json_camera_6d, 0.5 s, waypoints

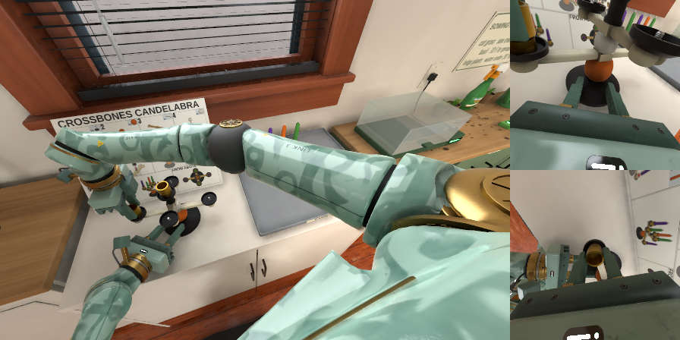R -329 105 503, -1 68 73, -20 -72 66, 30. L -244 168 557, 27 -48 84, 96 21 -19, 41. Base. Head -37 48. Camera 552, 0 -67 -74
{"right": {"position": [-0.329, 0.105, 0.503], "rotation": [-0.979, 0.144, -0.147, -0.205, -0.720, 0.663], "gripper": 0.030}, "left": {"position": [-0.244, 0.168, 0.557], "rotation": [0.085, -0.854, -0.514, 0.958, 0.211, -0.193], "gripper": 0.041}, "base": [0.000, 0.000, 0.000], "head": [-0.639, 0.833]}

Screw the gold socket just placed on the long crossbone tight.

{"right": {"position": [-0.329, 0.105, 0.505], "rotation": [-0.991, 0.090, -0.098, -0.132, -0.731, 0.669], "gripper": 0.000}, "left": {"position": [-0.244, 0.174, 0.564], "rotation": [0.092, -0.865, -0.494, 0.958, 0.212, -0.193], "gripper": 0.040}, "base": [0.000, 0.000, 0.000], "head": [-0.638, 0.834]}
